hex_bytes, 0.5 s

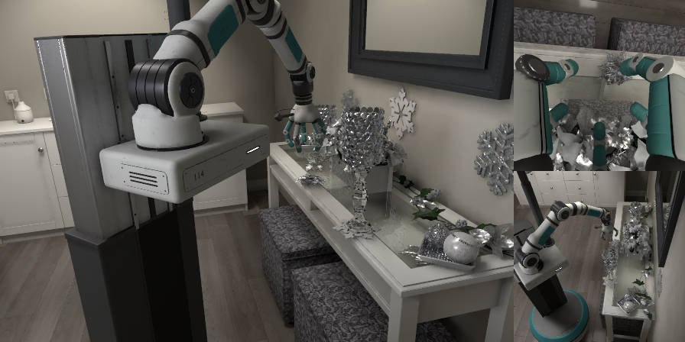R 160 374 1351, 7 99 9, 57 -12 81, 90, tips 0 -53 146, 50 -16 146, 31 42 146, -31 43 146, -51 -17 146. Camera 558, -2 33 94, 100 5 0

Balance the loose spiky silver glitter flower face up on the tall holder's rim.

A6694CC3F7DC82785E6E4800800800800800800800800800800800800800800800
